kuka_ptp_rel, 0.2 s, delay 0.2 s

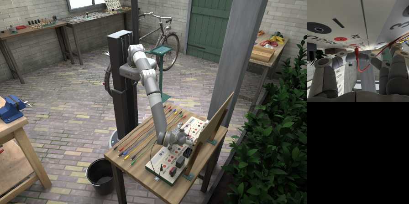R joints 42 86 1 42 14 107 110, 659 -249 60, 21 82 -53, -93 33 14, 5, tips 0 -17 158, 30 95 177, 0 11 161, -30 94 176. Torso joints 890. Base. Camera 973 -1177 1039, -43 68 -59, 84 54 1

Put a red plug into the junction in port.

PTP_REL {A1 -2.07, A2 -5.01, A3 -1.93, A4 6.73, A5 2.00, A6 -7.49, A7 2.42}
GRIP(15.1)
SET_thumb({thumb_x 0.0, thumb_y -2.9, thumb_z -0.1})
SET_index({index_x 0.0, index_y 4.9, index_z -1.7})
SET_middle({middle_x 0.0, middle_y 5.3, middle_z 0.0})
SET_ring({ring_x 0.0, ring_y 4.4, ring_z -1.9})
